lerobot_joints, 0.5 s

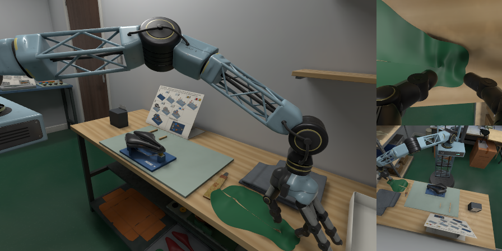R joints 37 77 -49 62 55 62 20, 497 -741 56, 0 0 -100, -27 -96 0, 38, tips 0 -15 176, 30 125 157, 0 46 178, -30 124 157. Torso joints 583. Base. Camera -36 -726 514, 79 50 -36, 55 -84 4
{"j1.pos": 37.3, "j2.pos": 77.1, "j3.pos": -48.6, "j4.pos": 62.3, "j5.pos": 55.4, "j6.pos": 62.1, "j7.pos": 19.7, "grip.pos": 25, "thumb_x.pos": 0.0, "thumb_y.pos": -14.6, "thumb_z.pos": 175.8, "index_x.pos": 30.3, "index_y.pos": 124.8, "index_z.pos": 157.0, "middle_x.pos": 0.0, "middle_y.pos": 46.3, "middle_z.pos": 178.3, "ring_x.pos": -30.3, "ring_y.pos": 124.5, "ring_z.pos": 157.2, "t1.pos": 582.8, "forward.pos": 0.0, "left.pos": 0.0, "turn_left.pos": 0.0}

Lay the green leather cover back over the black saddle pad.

{"j1.pos": 37.8, "j2.pos": 78.7, "j3.pos": -47.4, "j4.pos": 61.6, "j5.pos": 55.8, "j6.pos": 61.0, "j7.pos": 19.7, "grip.pos": 25, "thumb_x.pos": 0.0, "thumb_y.pos": -14.4, "thumb_z.pos": 175.8, "index_x.pos": 30.3, "index_y.pos": 124.8, "index_z.pos": 157.7, "middle_x.pos": 0.0, "middle_y.pos": 47.0, "middle_z.pos": 178.4, "ring_x.pos": -30.3, "ring_y.pos": 124.7, "ring_z.pos": 157.4, "t1.pos": 582.8, "forward.pos": 0.0, "left.pos": 0.0, "turn_left.pos": 0.0}
